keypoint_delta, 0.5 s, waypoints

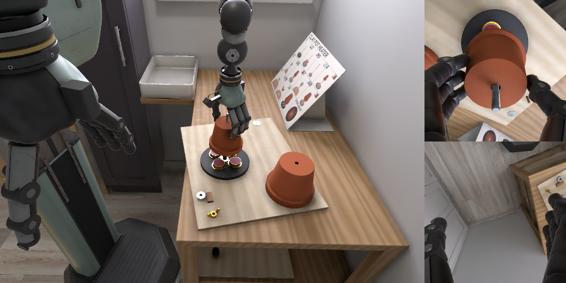R -156 233 207, 0 100 0, 30 0 95, 126, tips 0 -75 145, 23 74 147, 0 74 147, -23 74 147. L 52 472 643, -1 100 0, -65 -1 76, 77, tips 0 48 145, 23 -40 147, 0 -46 147, -23 -41 147. Base. Camera 642, 1 64 77, 100 -1 0

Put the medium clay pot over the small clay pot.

R500500500t500500500i500500500m500500500 L500468500490500512510500489t500509500i500486500m500491500r500487500 B500500500
